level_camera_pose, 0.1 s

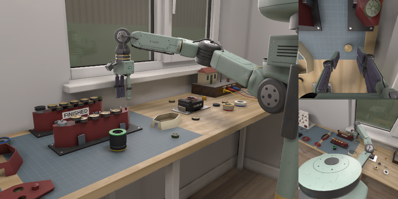R -110 238 1052, 0 100 0, -68 0 74, 46. Base. Camera 1113, 0 24 97, 100 0 0
R472559513500600500432500574046 B500500500

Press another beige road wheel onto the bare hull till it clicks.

R473569514500600500432500574046
